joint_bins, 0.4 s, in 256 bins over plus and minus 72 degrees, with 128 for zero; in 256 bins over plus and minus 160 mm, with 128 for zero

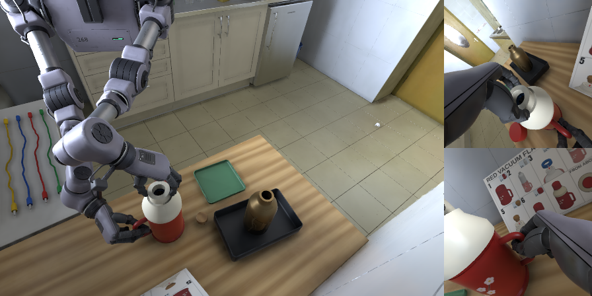R joints 49 -18 35 51 -36 4, 712 116 88, 3 91 -42, 100 -4 -1, 0, tips 16 46 123, 21 53 126, 5 43 123, -12 43 56, -28 41 51. L joints 70 -18 26 -43 -105 99, 679 177 228, 0 0 -100, -1 -100 0, 52, tips 15 -14 124, 24 -80 126, 5 -81 125, -11 -40 65, -27 -38 58. Torso joints 381. Base. Camera 1031 241 776, -65 18 -74, 19 98 7

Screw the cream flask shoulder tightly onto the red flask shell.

128 128 128 128 128 128 0 128 128 128 128 128 128 128 128 128 128 128 128 128 128 128 102 126 180 124 145 60 92 129 118 125 128 135 127 128 135 127 128 128 126 128 128 126 128 128 128 128
